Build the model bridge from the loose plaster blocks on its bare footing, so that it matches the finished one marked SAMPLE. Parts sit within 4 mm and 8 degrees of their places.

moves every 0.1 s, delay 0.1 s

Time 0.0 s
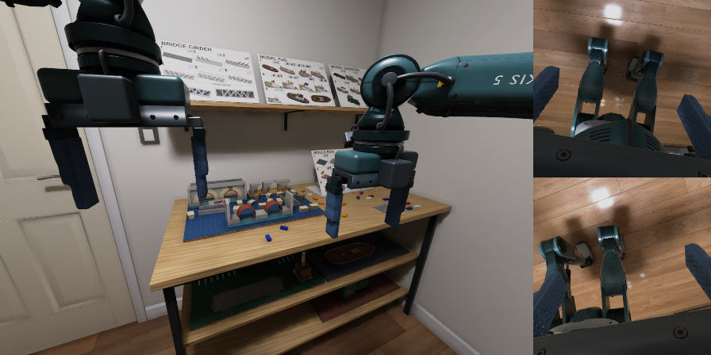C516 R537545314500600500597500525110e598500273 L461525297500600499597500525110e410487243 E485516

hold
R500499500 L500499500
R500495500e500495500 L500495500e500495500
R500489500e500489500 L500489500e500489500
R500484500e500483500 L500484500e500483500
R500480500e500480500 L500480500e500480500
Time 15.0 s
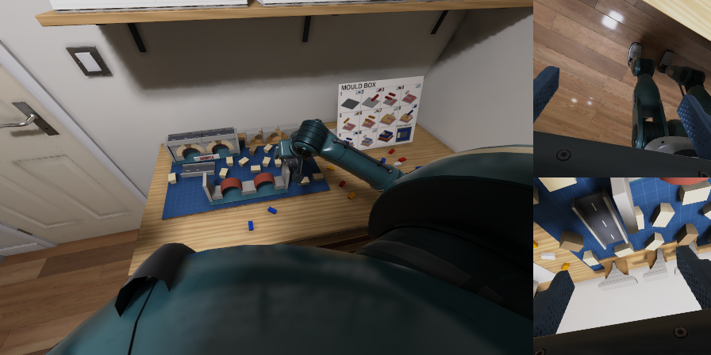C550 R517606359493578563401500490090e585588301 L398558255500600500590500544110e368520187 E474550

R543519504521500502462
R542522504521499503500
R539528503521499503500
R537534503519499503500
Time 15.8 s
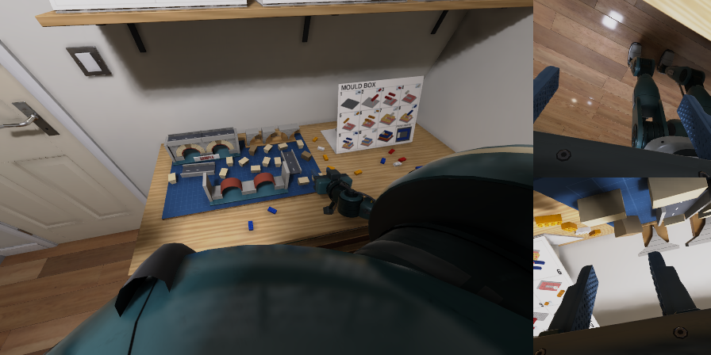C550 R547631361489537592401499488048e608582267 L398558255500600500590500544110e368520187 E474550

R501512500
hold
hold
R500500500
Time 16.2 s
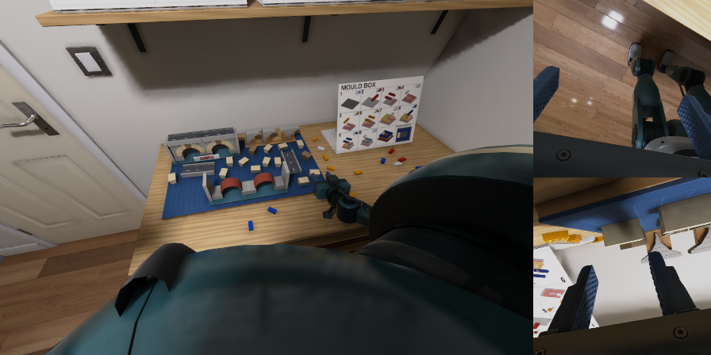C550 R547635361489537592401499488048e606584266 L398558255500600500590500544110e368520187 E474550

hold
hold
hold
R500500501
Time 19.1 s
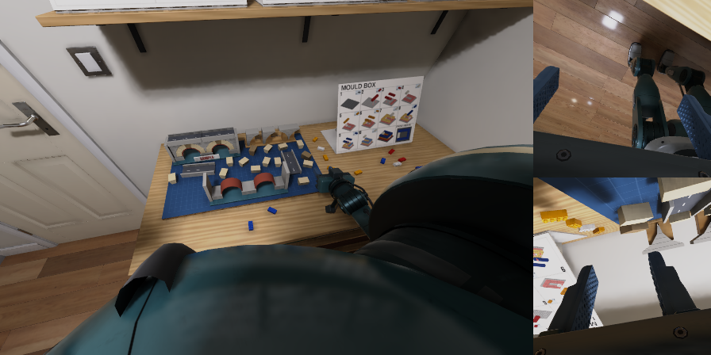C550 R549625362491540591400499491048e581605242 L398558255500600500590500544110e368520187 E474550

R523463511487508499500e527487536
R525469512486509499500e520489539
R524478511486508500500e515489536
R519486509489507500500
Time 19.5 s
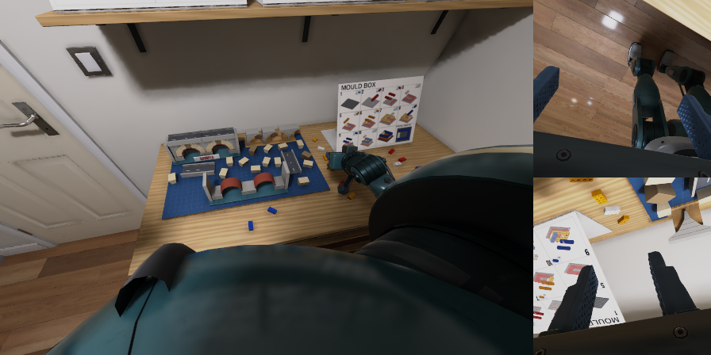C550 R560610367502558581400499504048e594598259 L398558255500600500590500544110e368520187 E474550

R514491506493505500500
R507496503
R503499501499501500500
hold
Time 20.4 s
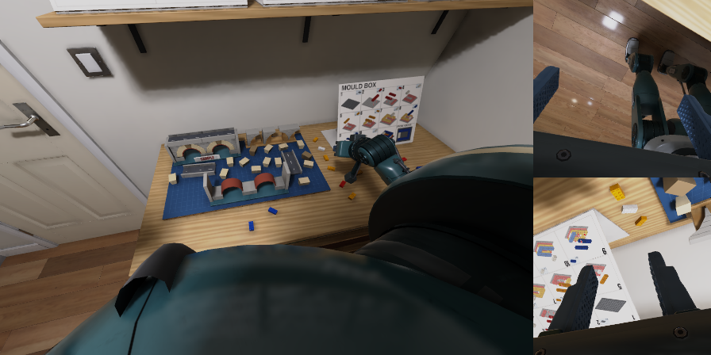C550 R564608369506563577400499508048e595596264 L398558255500600500590500544110e368520187 E474550

B520525501
B524530501
B526532501
B526532501
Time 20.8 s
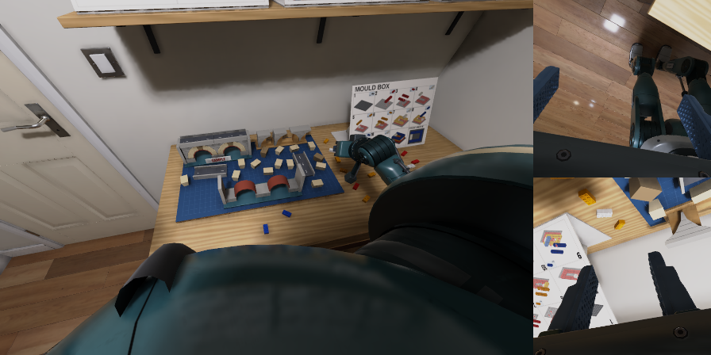C550 R564608369506563577400499508048e595596264 L398558255500600500590500544110e368520187 E474550

B524531500
B522527500
B518522501
B512515501
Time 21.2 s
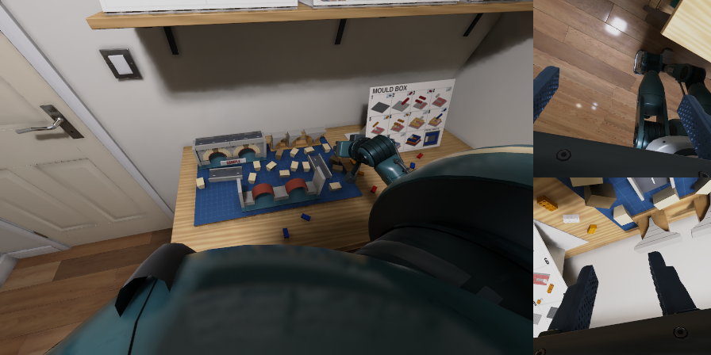C550 R564608369506563577400499508048e596596264 L398559255501600500590500544110e369520187 E474550

R501500500 B505507500
hold
hold
hold
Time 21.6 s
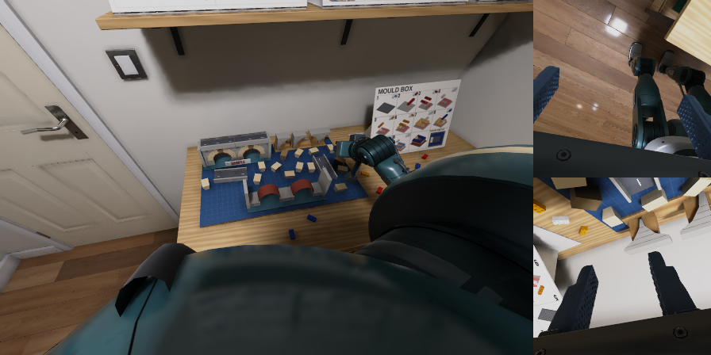C550 R564608369506563577400499508048e595596264 L398558255500600500590500544110e368520187 E474550

hold
hold
hold
R505503502497502500500
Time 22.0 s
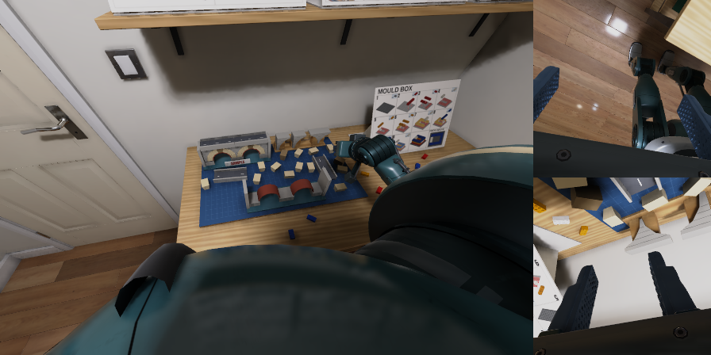C550 R564608369506563577400499508048e595596264 L398558255500600500590500544110e368520187 E474550

R509507503493505501500
R514514505489508502500
R518521507486509502500
R520531507485509502500e495500519
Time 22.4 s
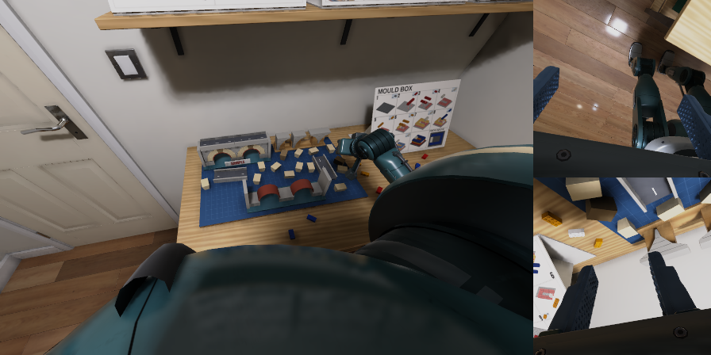C550 R570614371511574566402499519048e595595271 L398558255500600500590500544110e368520187 E474550

R518538506487509502500
R512538504491507502500
R507532503495504501500
R503524501
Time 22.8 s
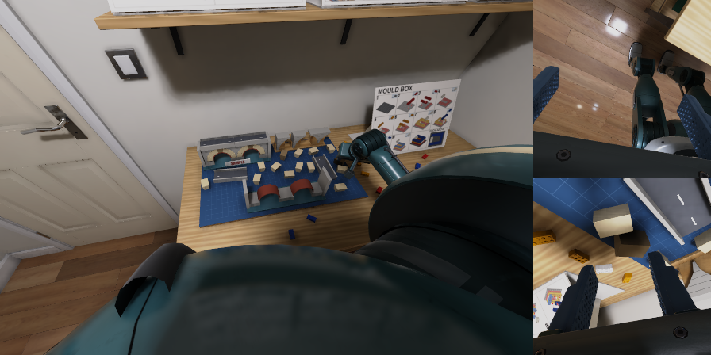C550 R575628373515583554404499528048e593596274 L398558255500600500590500544110e368520187 E474550

R501516500499500500500
R500509499
hold
hold
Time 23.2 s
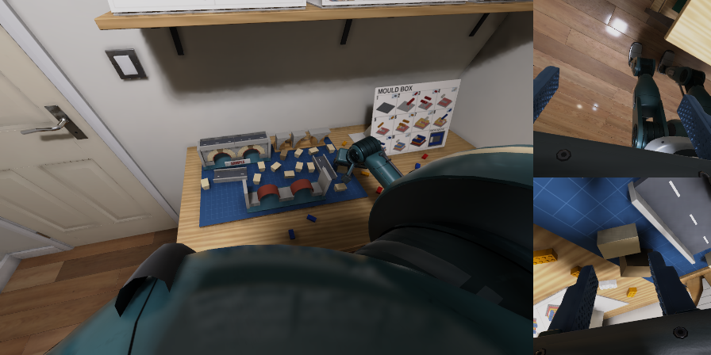C550 R575634373515584552404500528048e592597274 L398558255500600500590500544110e368520187 E474550

hold
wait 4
R501506501e496504499
R501513503500501500500
R501517504
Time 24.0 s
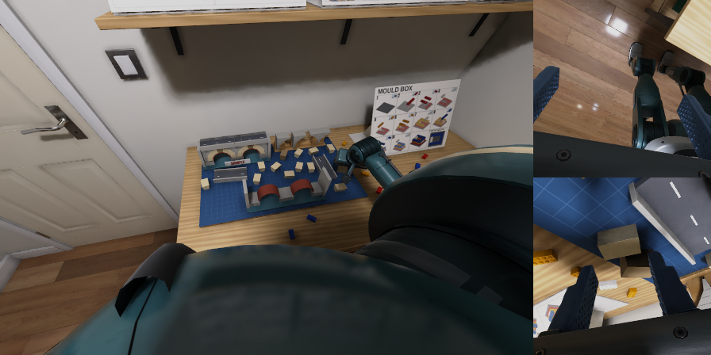C550 R576636373515584552404500528048e590598274 L398558255500600500590500544110e368520187 E474550

R502516504
R501514503501500501500
R500510502
R501507501
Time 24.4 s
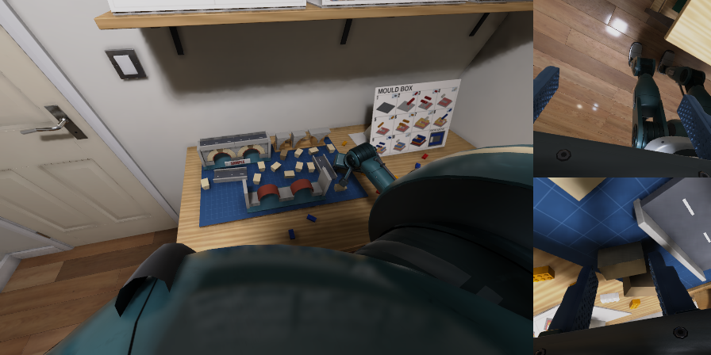C550 R576642375515584553404499529048e589599274 L398558255500600500590500544110e368520187 E474550

R501504502
R500502501
hold
hold
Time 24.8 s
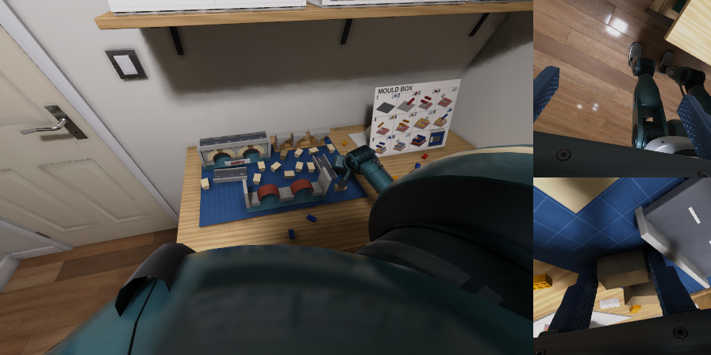C550 R576644375515583553404499529048e589599274 L398558255500600500590500544110e368520187 E474550

hold
R500500500500500500488
hold
hold
hold
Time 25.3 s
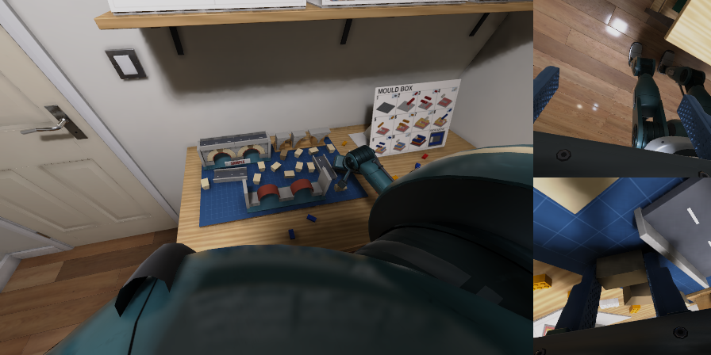C550 R576644375515583553404499529040e589599274 L398558255500600500590500544110e368520187 E474550

R500496500499501500500
R500487499498502500496
R496479499494504502500
R489476498487508505500e491496527
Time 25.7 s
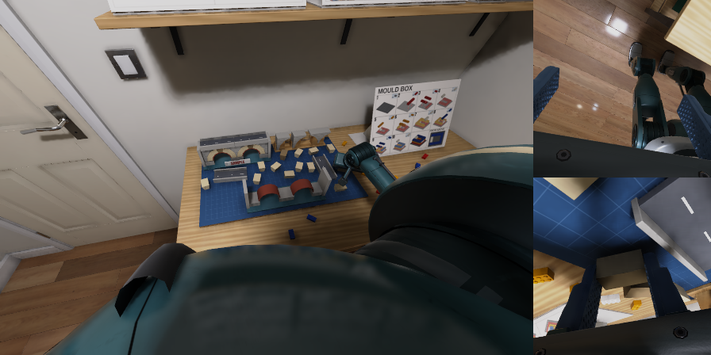C550 R576640375516585551405499531039e589599275 L398558255500600500590500544110e368520187 E474550

R478475497481512508500e481497539
R465476494478514510500e473497545
R453478492478515510500e466497544
R445480491480514511500
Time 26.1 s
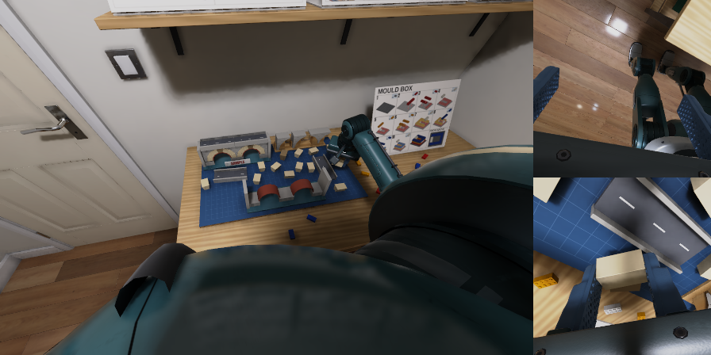C550 R564630373511597523412498548039e583597289 L398558255500600500590500544110e368520187 E474550

R441484490481513512500e468492535
R439489490482512512500e478487530
R439493491484512513500e484485526
R438497491485513514500e485487521
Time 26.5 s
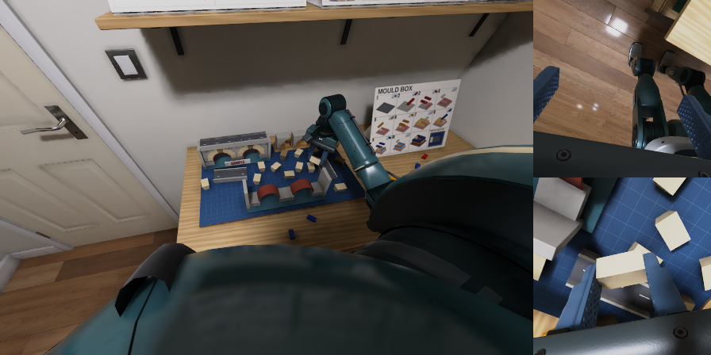C550 R535623369493600493424499565039e568593307 L398558255500600500590500544110e368520187 E474550

R438501490485514516500e486490517
R437506490485514517500e487492513
R441513491485514519500e490496508
R448520493485515520500e489503500
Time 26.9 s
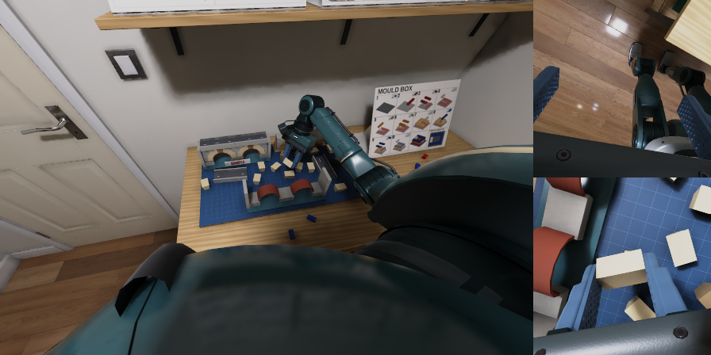C550 R509626365467591475439500579039e562589313 L398558255500600500590500544110e368520187 E474550

R460524495487515520500e488511493
R473526497490513518500
R485524499493510514500
R494520499496506509500
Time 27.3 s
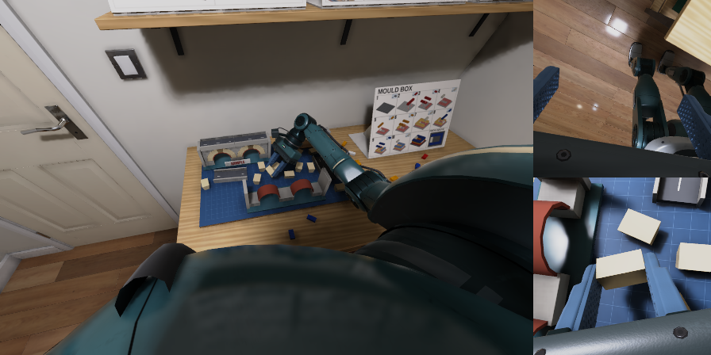C550 R497635363443576469453500588039e558592311 L398559255500600500590500544110e368520187 E474550

R498514500499504505500
hold
hold
hold
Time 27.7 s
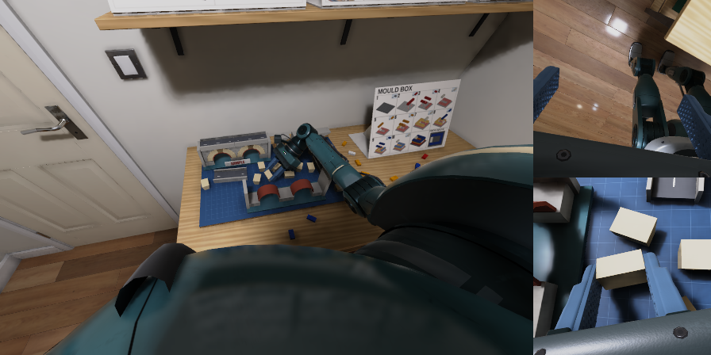C550 R496639363436572471458499591039e557595309 L398559255500600500590500544110e368520187 E474550

R500505499500499499500
R500509498
R500509498
R500507499
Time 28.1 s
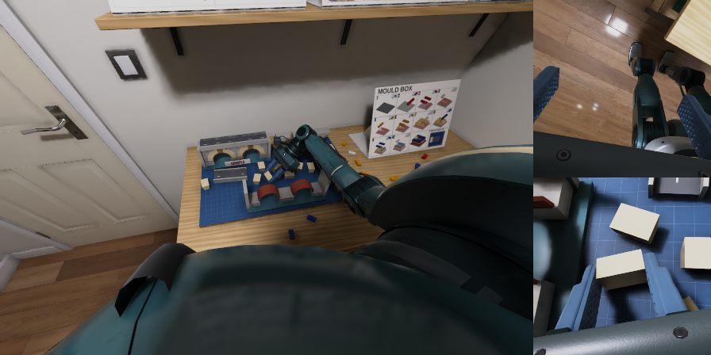C550 R496642363437572470457500590039e557595309 L398559255500600500590500544110e368520187 E474550

R500505500
R500503500
hold
R500501500
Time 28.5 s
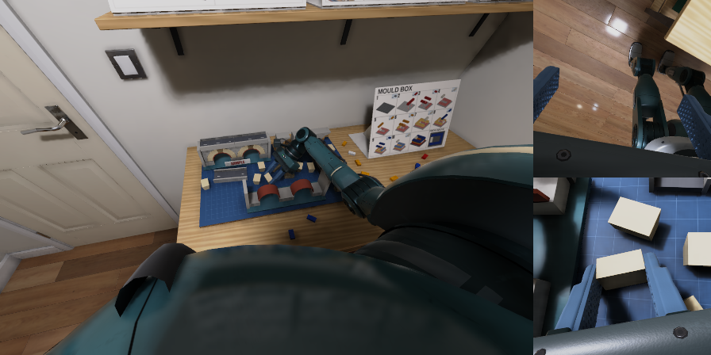C550 R496643362437572470457499590039e556595308 L398559255500600500590500544110e368520187 E474550

hold
hold
R500500500500500500510
R500500500500500500509
hold
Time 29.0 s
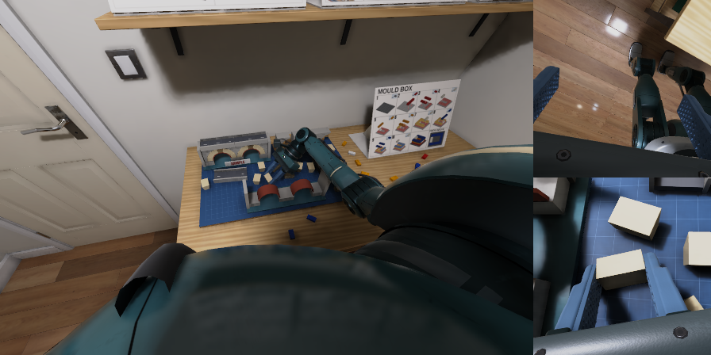C550 R496644363437572470457499590043e556595309 L398559255500600500590500544110e368520187 E474550

hold
R500500500500500499500
R500500500503500494500
R500500500506500488500
R500501500508500483500
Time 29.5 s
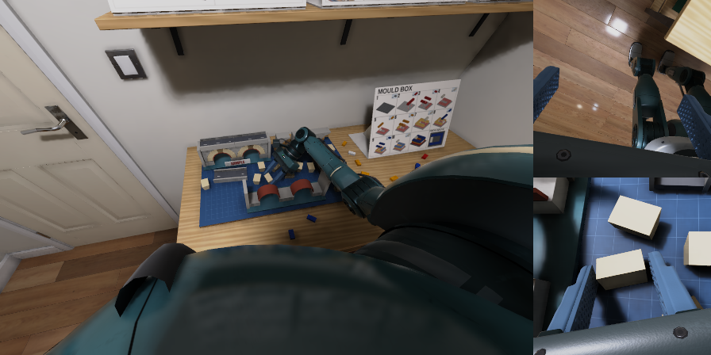C550 R496644363440575471457500590048e556595308 L398558255500600500590500544110e368520187 E474550

R501501500510500479500
R501500501511500478500
R501500501510500478500
R501500500509500481500
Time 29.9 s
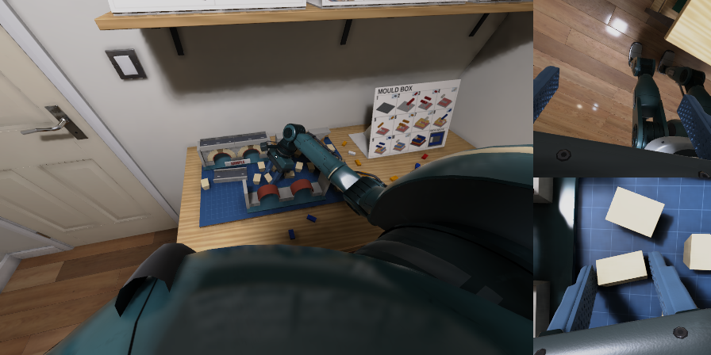C550 R496644363468593485457499590048e557594309 L398559255500600500590500544110e368520187 E474550

R500499500507500485500
R500500500504500491500
hold
R500500500
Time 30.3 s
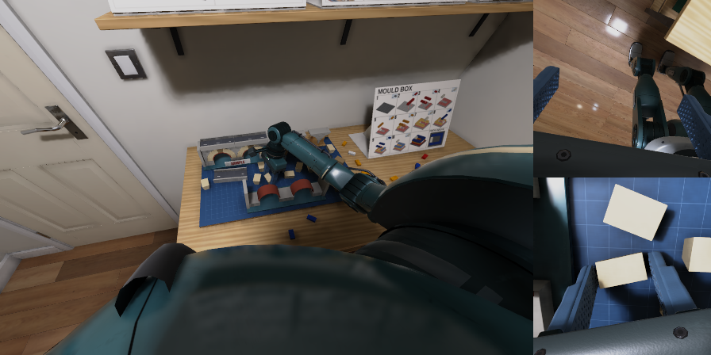C550 R496643363485599493457500590048e555594311 L398559255500600500590500544110e368520187 E474550

hold
R500500500500500500487
hold
hold
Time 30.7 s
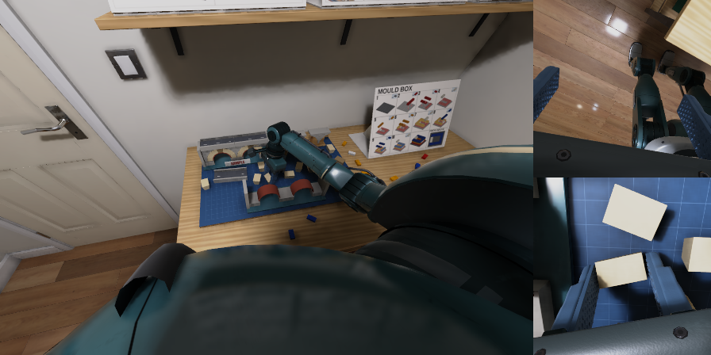C550 R496643363486599494457500590040e555594311 L398559255500600500590500544110e368520187 E474550

hold
R500499500
R501491499
R503481499
R510472497500501500500
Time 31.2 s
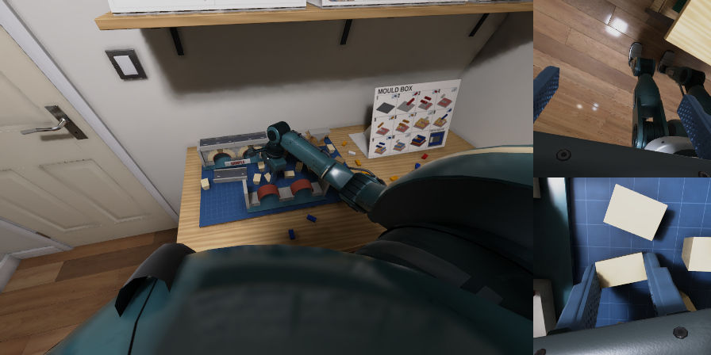C550 R497641363486599494457500590039e556593311 L398559255500600500590500544110e368520187 E474550

R520467493500503500500
R532469489499506500500
R540472486499507500500e544489493
R545478484500508500500e555479493
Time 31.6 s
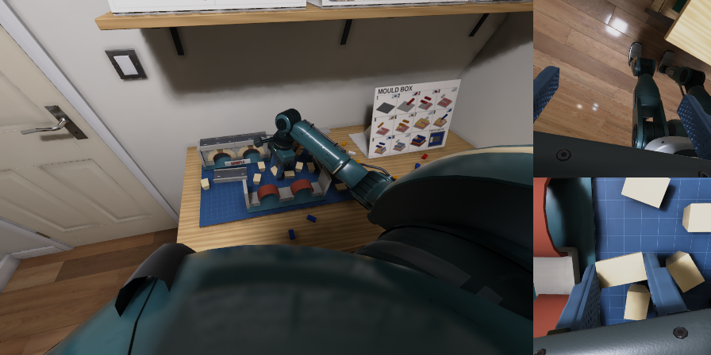C550 R505629360485599495461499592039e564592310 L398559255500600500590500544110e368520187 E474550

R548483483500508500500e555478487
R549488482499508500500
R548491483499508500500
R543498485499507500500
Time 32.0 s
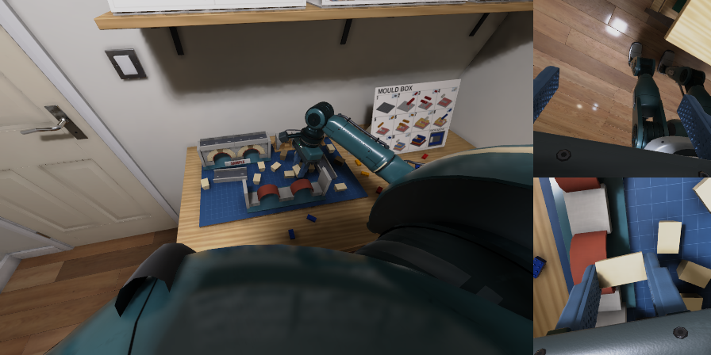C550 R527621352484599497474499596039e591582301 L398558255501600500590500544110e368520187 E474550

R535504488499506500500
R521510493
R509512497500502499500
R503509499
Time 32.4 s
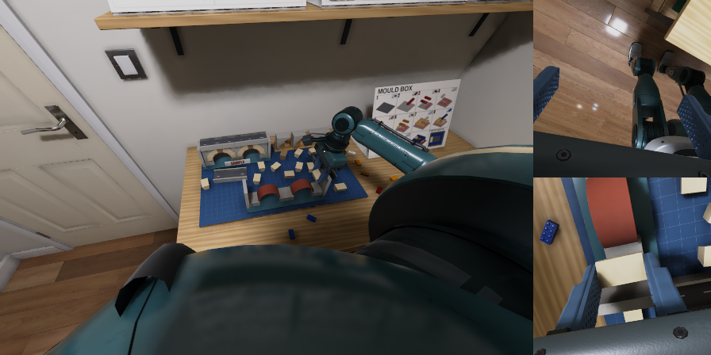C550 R540623348484599497481500598039e600578295 L398558255500600500590500544110e368520187 E474550

hold
hold
hold
R499507500
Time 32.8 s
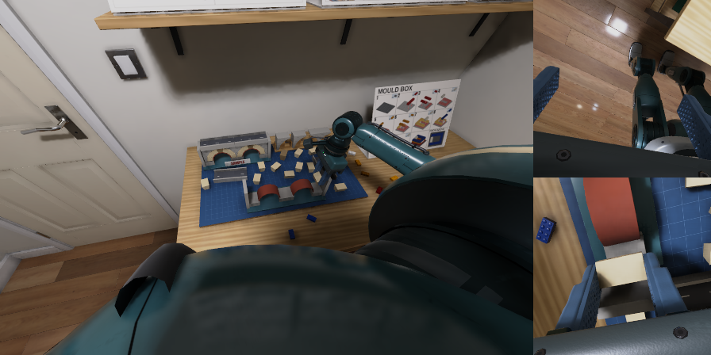C550 R540625348485599497482500598039e600578294 L398558255500600500590500544110e368520187 E474550

R499515501
R499520501
R499519501
R499516500
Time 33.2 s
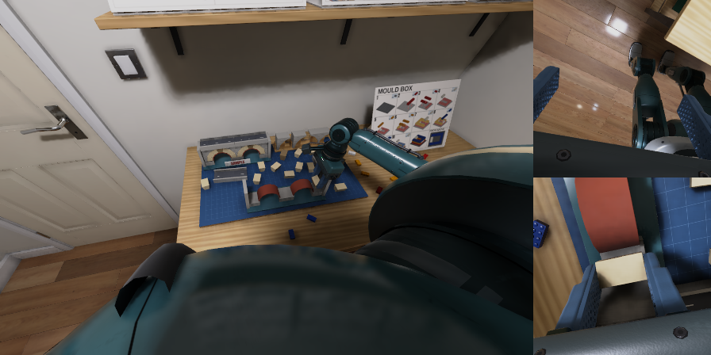C550 R540631348485599497482500598039e599580294 L398558255500600500590500544110e368520187 E474550

R499512500
R500507500
R500505500
hold
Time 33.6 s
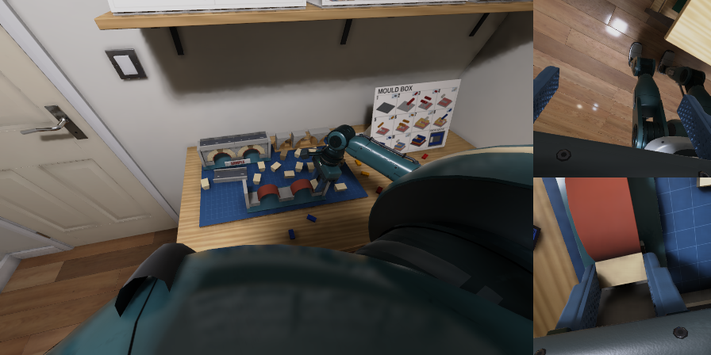C550 R540636348485599498482500598039e598582293 L398558255500600500590500544110e368520187 E474550

hold
hold
R499500500500500501514
hold
hold
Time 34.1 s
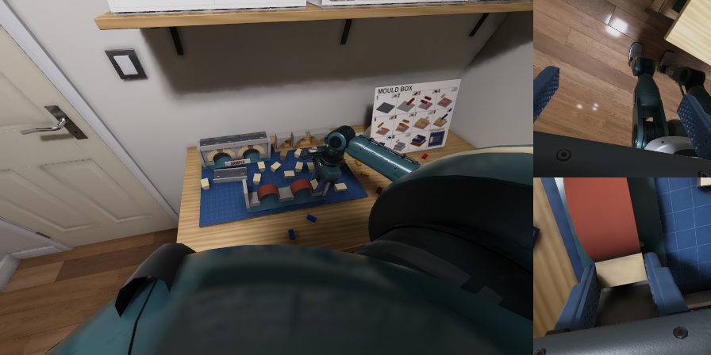C550 R540636348484599498482499598050e598582293 L398558255500600500590500544110e368520187 E474550

hold
R501494500
R501484500
R499471502500502500500
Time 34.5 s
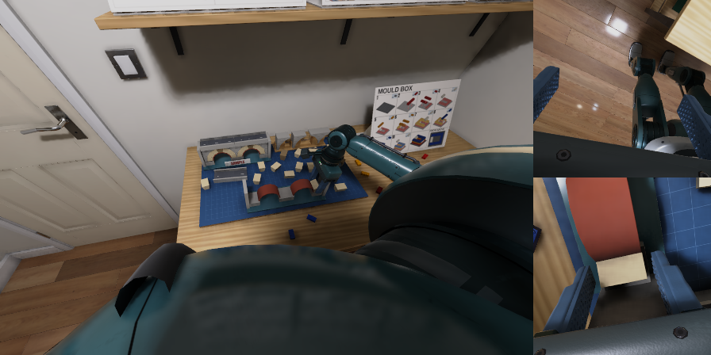C550 R540634348484599497482500598053e598582293 L398558255500600500590500544110e368520187 E474550

R495459506500505500500
R486457516500510502500
R476463530500518504500
R470476539500524506500
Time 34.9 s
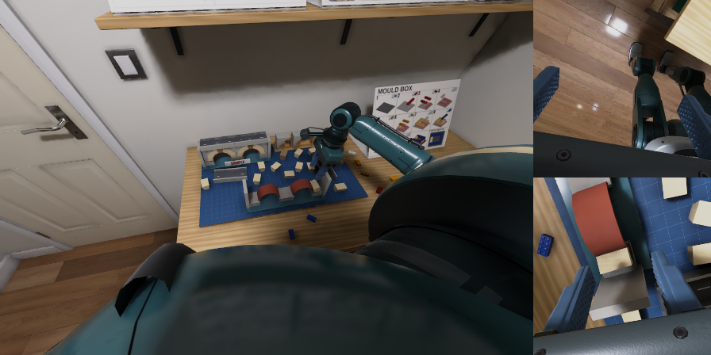C550 R534616355481598500497499600053e594579301 L398558255500600500590500544110e368520187 E474550

R470488543500528507500
R476497544501529507500e465512518
R484500545503529506500
R496501544503529506500
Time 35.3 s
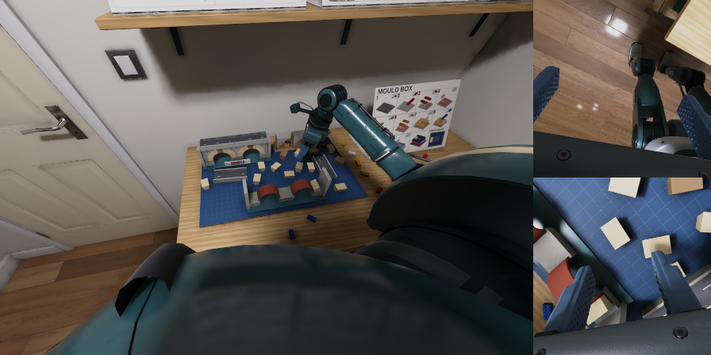C550 R524613374473596511538500592053e579584309 L398559255500600500590500544110e368520187 E474550

R509503543504530506500
R522505540505530505500
R532508537505530505500
R539515533505529504500
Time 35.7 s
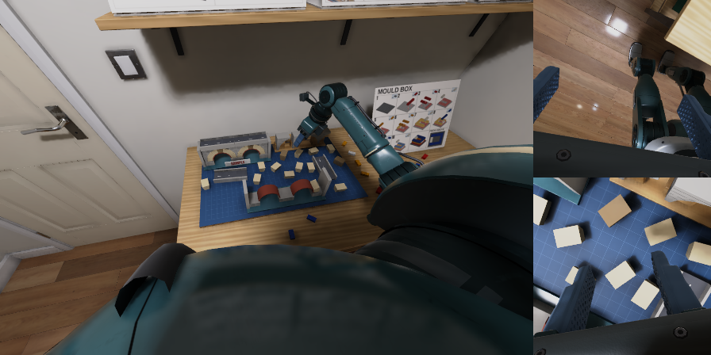C550 R531615391474593527574501568053e577585310 L398559255500600500590500544110e368520187 E474550

R545523531506527503500
R542529525505523502500
R532534518504516501500
R520533510503509500500
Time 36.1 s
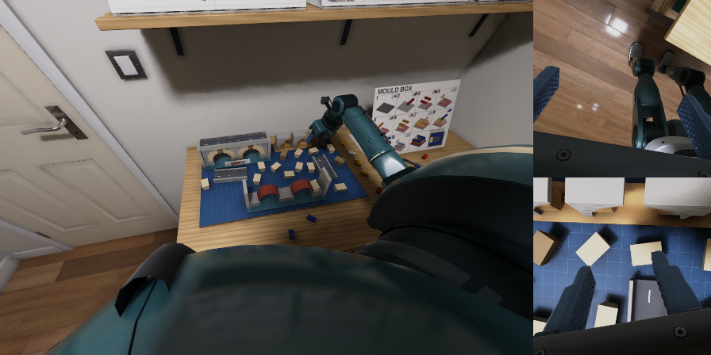C550 R547626402481590540592501540053e577587308 L398559255500600500590500544110e368520187 E474550

R510527504
R504517501501501500500
R501508500
hold
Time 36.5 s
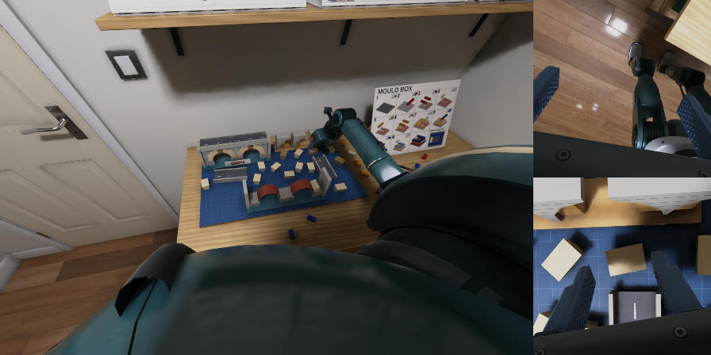C550 R550634403482589542593501537053e577589307 L398559255500600500590500544110e368520187 E474550

hold
R500507501
R500514503
R500518504499500499500
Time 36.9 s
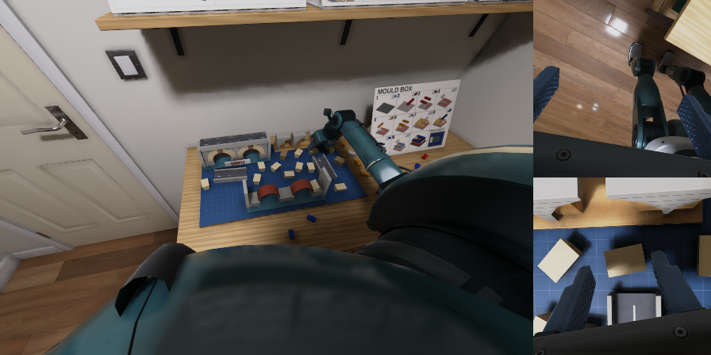C550 R550637403482589542593501537053e575589307 L398559255500600500590500544110e368520187 E474550

R500517504
R500514502500501499500
R500510501
R500507501
